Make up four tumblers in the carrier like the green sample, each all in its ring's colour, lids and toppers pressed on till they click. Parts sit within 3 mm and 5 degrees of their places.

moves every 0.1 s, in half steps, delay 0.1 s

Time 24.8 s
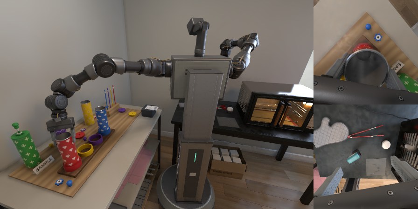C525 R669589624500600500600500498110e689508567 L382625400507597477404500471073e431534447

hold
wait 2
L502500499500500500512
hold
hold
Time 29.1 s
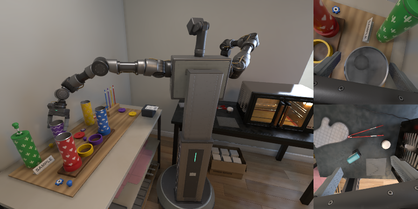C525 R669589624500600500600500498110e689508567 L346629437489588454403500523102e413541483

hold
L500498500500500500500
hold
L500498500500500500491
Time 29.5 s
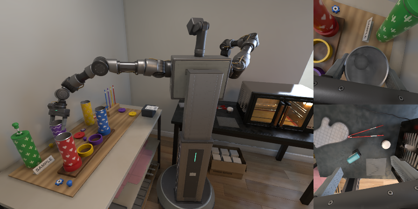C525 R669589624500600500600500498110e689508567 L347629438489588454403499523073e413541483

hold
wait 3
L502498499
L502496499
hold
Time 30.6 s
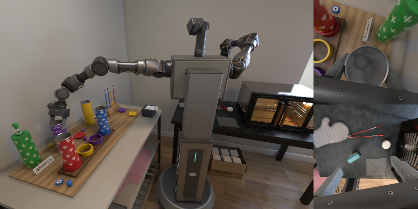C525 R669589624500600500600500498110e689508567 L347628438489588455403499523073e413541482

L517454504500494500500
L534456509500488500500
L561462518500482500500
L583462523500476500500
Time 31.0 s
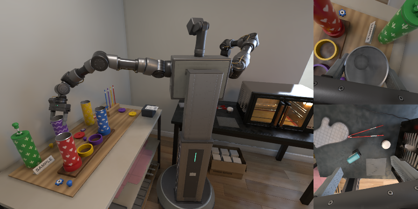C525 R669589624500600500600500498110e689508567 L351620439491588454402499518073e414533481

L596466527502472499500
L601468528502468499500
L604474528502468499500
L603480527502468499500
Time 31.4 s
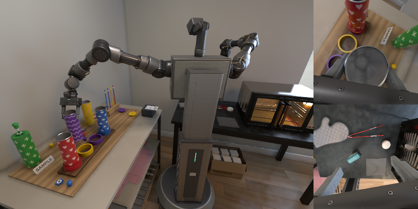C525 R669589624500600500600500498110e689508567 L370613444500588453400499498073e421517474

L604488528502468499500
L597494528502470499500
L576496522499476498500
L555498515501482497500
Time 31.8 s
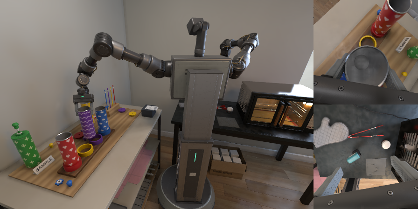C525 R669589624500600500600500498110e689508567 L390611450509589454402499478073e427509467

L529502508
L511502502500496500500
L502500499500498500500
hold
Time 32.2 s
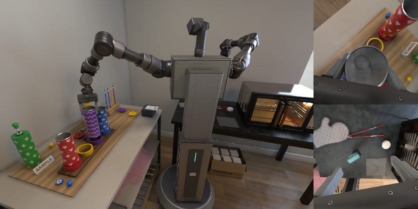C525 R669589624500600500600500498110e689508567 L395611451513588455404499472073e429508465

hold
hold
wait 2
L501500502
hold
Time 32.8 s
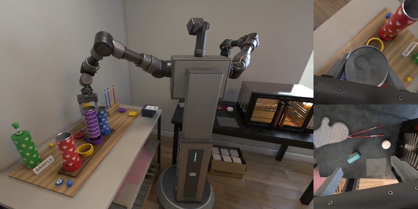C525 R669589624500600500600500498110e689508567 L395611451513588455404500471073e429508465

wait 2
L500502500
L500506500
L500510500
L500510500
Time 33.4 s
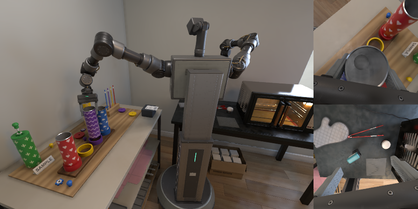C525 R669589624500600500600500498110e689508567 L395612451513588455404500471073e429509465

L500510500
L501510502
L501510502
L500510500
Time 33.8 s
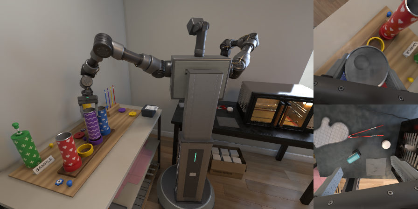C525 R669589624500600500600500498110e689508567 L395614451513588455404500471073e428510466

L500510500
L500510500
L500510500
L500510500
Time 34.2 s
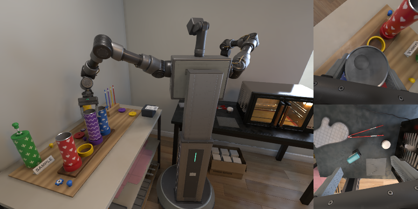C525 R669589624500600500600500498110e689508567 L395617451513588455404500471073e427512466

L500510500
L501510502
L501510502
L502510499
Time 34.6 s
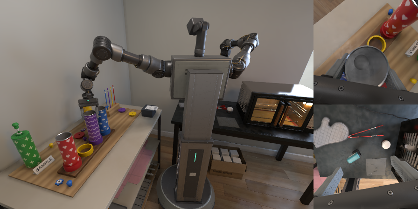C525 R669589624500600500600500498110e689508567 L395619451513588455404500471073e426514466

L502510499
L500510500
L501510502
L501510502
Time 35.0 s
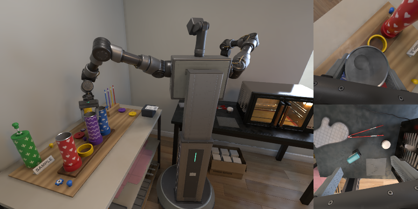C525 R669589624500600500600500498110e689508567 L395622451513589455404500472073e425515466

L500510500
L500508500
L502504499
hold
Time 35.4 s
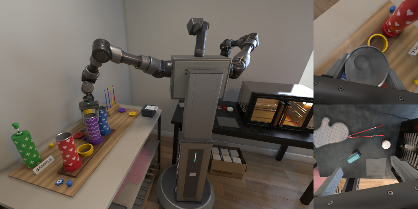C525 R669589624500600500600500498110e689508567 L395624451513588455404500471073e424517466

L500498500
L500498500
hold
hold
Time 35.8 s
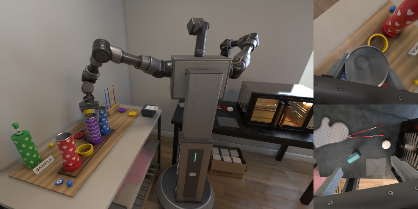C525 R669589624500600500600500498110e689508567 L395624452513589455404500472073e424517466

hold
hold
L502500499500500500512
hold
hold
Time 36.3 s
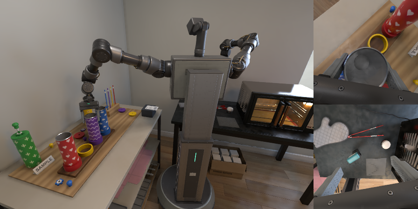C525 R669589624500600500600500498110e689508567 L395624451513588455404500471085e424517466

hold
L500488500
L500466500
L498444501500500500525
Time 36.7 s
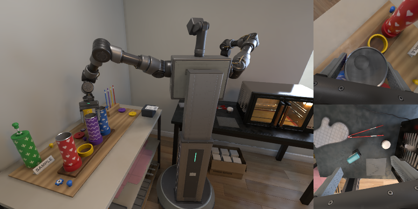C525 R669589624500600500600500498110e689508567 L395623451513588455404500472085e424517466

L497426507500502500500
L488430522500506500500
L473452546500510500500
L456480571500516500500
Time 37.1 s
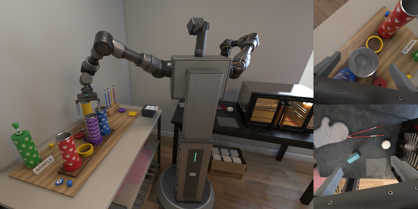C525 R669589624500600500600500498110e689508567 L394609454512589455403500474110e428508467

L444496591500520500500
L440502598500522500500e468506587
L438502599500524500500
L442502599498524501500
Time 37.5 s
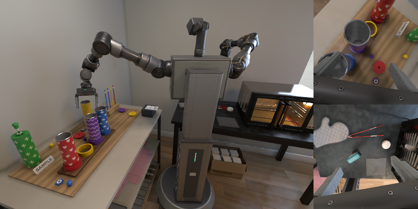C525 R669588624500600500600500498110e689508567 L382608472505588454401500488110e423508480

L442504599500524500500
L441506597500524500500e478528588
L438510599500524500500e482532590
L438510599498524501500e482544587
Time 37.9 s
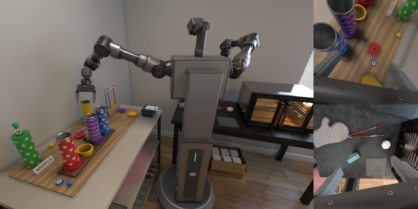C525 R669589624500600500600500498110e689508567 L370608493498588453400500505110e418513498

L441510597501522502500e485550581
L449508583501518502500e494542575
L460504564501516502500e499528569
L474502541500510500500e505516552
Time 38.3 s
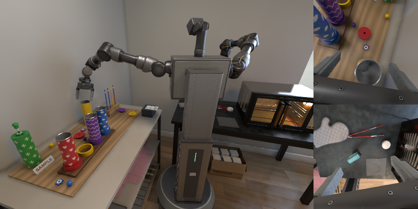C525 R669589624500600500600500498110e689508567 L358611511491588454402500519110e415522516

L487500520500506500500
hold
hold
L500498500501500502500
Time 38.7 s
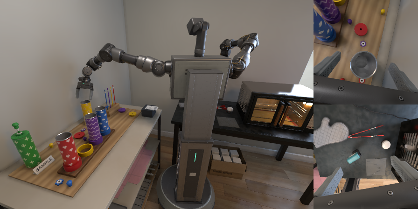C525 R669589624500600500600500498110e689508567 L356611515489588454403500523110e415525523

hold
L500506500
L500524500
L500544500
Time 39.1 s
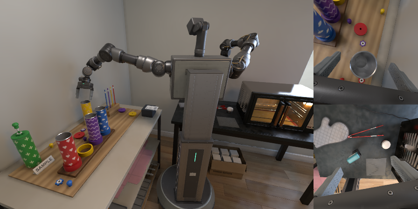C525 R669589624500600500600500498110e689508567 L356612515489588454403500523110e415525522

L499558498
L499562498
L500556500
L500544500
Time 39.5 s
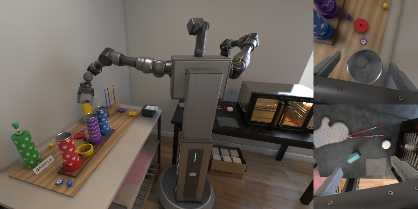C525 R669589624500600500600500498110e689508567 L356623515489588454403500523110e414532523

L500528500
L498514501
hold
hold
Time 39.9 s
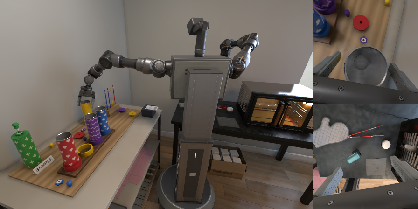C525 R669589624500600500600500498110e689508567 L356628515489588454403500523110e413537524

L501500502500500500460
L502500499500500500460
L502500499500500500460
L502500499500500500460
hold
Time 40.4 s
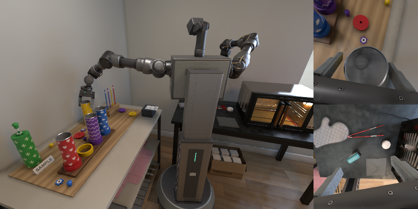C525 R669589624500600500600500498110e689508567 L356629515489588454403500523093e413537524

L500498500
hold
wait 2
L500498500501500502490
hold
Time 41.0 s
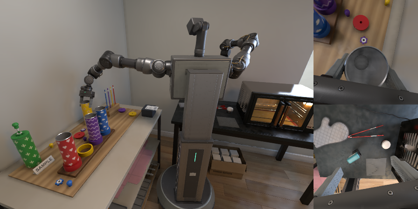C525 R669589624500600500600500498110e689508567 L356629515489588454403500523073e413537524

L500498500500500500500
hold
hold
hold
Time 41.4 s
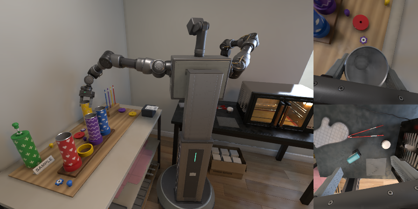C525 R669589624500600500600500498110e689508567 L356629515489588454403499523073e413537523

hold
hold
hold
L503476501
L501458497
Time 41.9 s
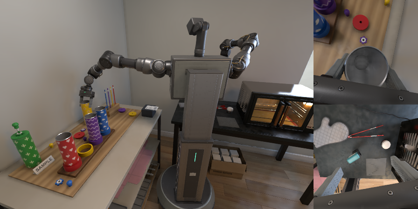C525 R669589624500600500600500498110e689508567 L356628515489588454403499523073e413537523

L500454481500496500500
L499464458500494500500
L495474429500490500500
L493482407500486500500
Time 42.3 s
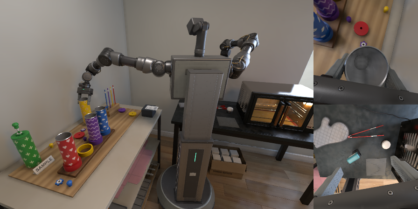C525 R669589624500600500600500498110e689508567 L355620510490588454402500520073e413532520

L497486392498484501500
L501484387498484501500
L510482386498484501500
L519480388498482501500
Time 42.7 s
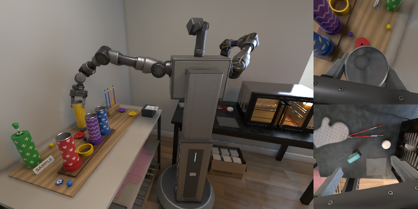C525 R669588624500600500600500498110e689508567 L355618488495589454400499509073e413528508

L530482391500482500500
L535482392500482500500
L539484394500484500500
L539484394497482499500
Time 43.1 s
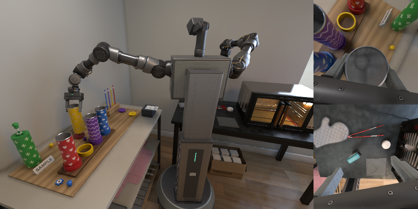C525 R669589624500600500600500498110e689508567 L361615466501589454400499497073e415521496

L543482396497482499500
L549482402500484500500
L562484408500484500500
L574488415500484500500e528466447
